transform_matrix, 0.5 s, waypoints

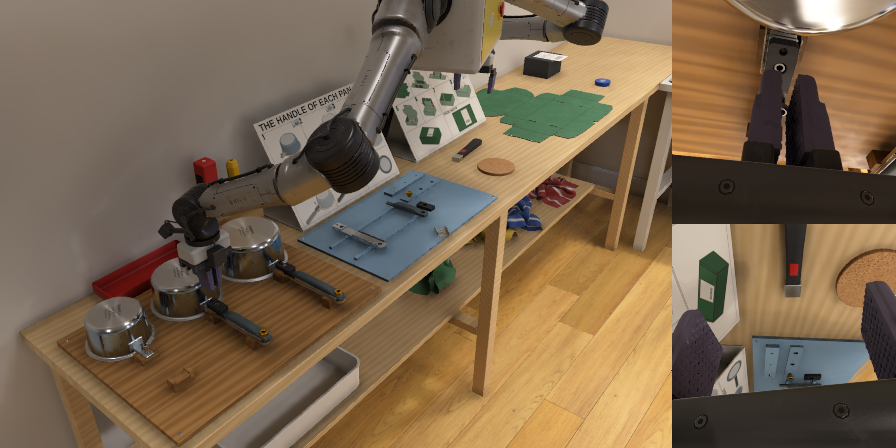R 29 -464 182, 1 14 -99, -100 6 0, 94. L 355 592 94, 0 0 -100, -34 -94 0, 8. Base. Camera -321 1497 865, 34 -79 -51, -93 -37 -4
right matrix: -0.057 -0.998 0.010 0.029 -0.989 0.057 0.138 -0.464 -0.138 -0.002 -0.990 0.182; gripper: 0.094
left matrix: 0.941 -0.339 0.002 0.355 -0.339 -0.941 -0.003 0.592 0.003 0.003 -1.000 0.094; gripper: 0.008
base: 0.000 0.000 0.000

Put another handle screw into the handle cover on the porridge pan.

right matrix: -0.057 -0.998 0.009 0.029 -0.989 0.057 0.138 -0.464 -0.138 -0.001 -0.990 0.182
left matrix: 0.940 -0.340 0.001 0.355 -0.340 -0.940 0.004 0.592 -0.001 -0.004 -1.000 0.079; gripper: 0.000
